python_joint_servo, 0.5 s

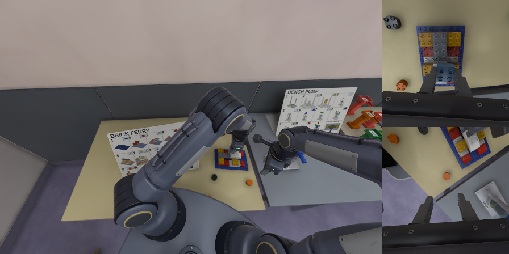R joints -6 18 4 123 -30 47 -49, 360 -183 242, 0 0 -100, 99 -16 0, 46. L joints -43 68 -23 82 6 43 129, 477 -56 115, 0 0 -100, 98 19 0, 31. Torso joints 583. Base. Camera 42 24 828, 55 21 -80, 35 -94 0
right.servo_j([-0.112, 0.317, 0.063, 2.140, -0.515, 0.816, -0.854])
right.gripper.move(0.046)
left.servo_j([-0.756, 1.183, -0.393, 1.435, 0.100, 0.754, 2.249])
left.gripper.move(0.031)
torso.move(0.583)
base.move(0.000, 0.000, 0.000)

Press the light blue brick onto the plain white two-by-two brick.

left.servo_j([-0.792, 1.221, -0.401, 1.428, 0.141, 0.736, 2.341])
left.gripper.move(0.021)
